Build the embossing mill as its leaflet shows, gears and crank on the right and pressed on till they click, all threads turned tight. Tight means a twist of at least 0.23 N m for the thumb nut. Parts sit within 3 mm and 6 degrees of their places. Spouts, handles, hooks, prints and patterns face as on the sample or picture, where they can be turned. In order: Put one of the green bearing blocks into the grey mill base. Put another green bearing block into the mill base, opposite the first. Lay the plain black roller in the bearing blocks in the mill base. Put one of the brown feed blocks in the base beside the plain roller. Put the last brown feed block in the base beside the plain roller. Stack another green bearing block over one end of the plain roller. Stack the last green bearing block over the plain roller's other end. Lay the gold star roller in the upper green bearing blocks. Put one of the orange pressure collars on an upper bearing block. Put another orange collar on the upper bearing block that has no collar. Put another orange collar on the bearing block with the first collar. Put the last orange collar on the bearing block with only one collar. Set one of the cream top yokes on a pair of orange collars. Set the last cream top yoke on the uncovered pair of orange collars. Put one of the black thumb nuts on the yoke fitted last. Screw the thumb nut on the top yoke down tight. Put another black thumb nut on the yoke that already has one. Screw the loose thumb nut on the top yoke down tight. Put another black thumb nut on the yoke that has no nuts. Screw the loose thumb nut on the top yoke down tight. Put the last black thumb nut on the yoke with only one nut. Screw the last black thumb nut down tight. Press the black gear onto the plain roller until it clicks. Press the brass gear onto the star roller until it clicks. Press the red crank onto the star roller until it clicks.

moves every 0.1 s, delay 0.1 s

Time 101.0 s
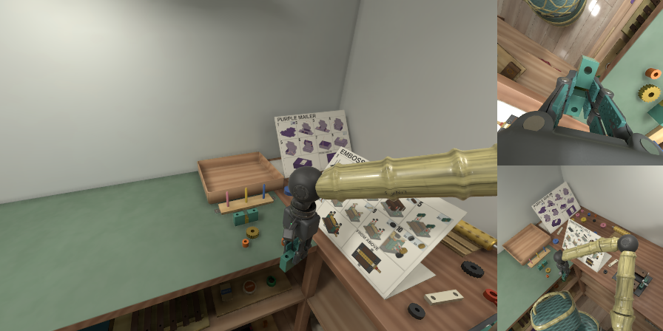C528 R540626354500600500440499580022e632524285

R543490467500503500500
R543490467500503500500
R543490467499504499500
R543491468499504499500
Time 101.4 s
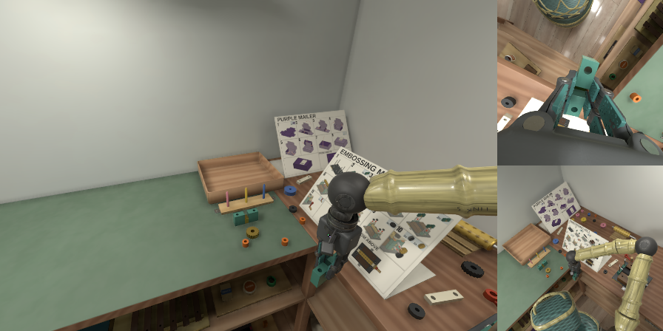C528 R556623341500600501444499583022e643522270

R543491468499504500500
R544490467499504500500
R543488467499503499500
R542487468500503499500
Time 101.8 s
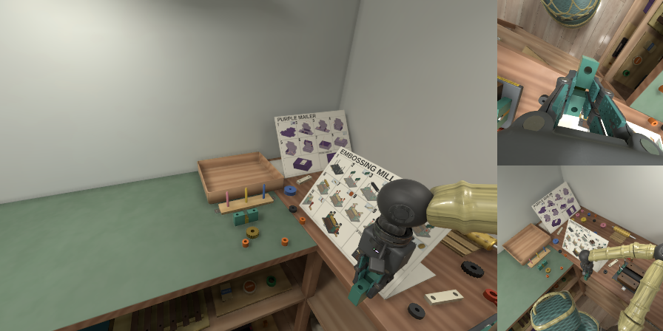C528 R575619327499600500449499586022e656522247

R542486468500504499500
R543486467499504500500
R543486467499504500500
R542486467499504499500
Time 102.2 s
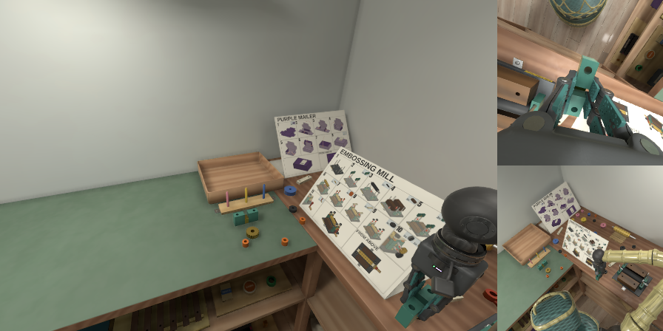C528 R595612311499600501454499589022e667526215

R542486467499503499500
R542487467499503499500
R543488467499504500500
R543487467499504500500
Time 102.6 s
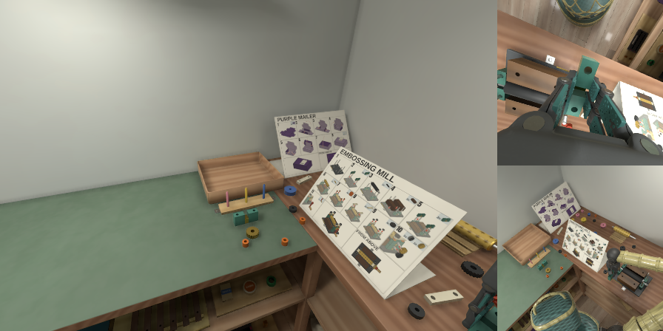C528 R611608299500600501457499591022e670532196

R543487467499503499500
R542488467499503499500
R543488467499503499500
R543489467
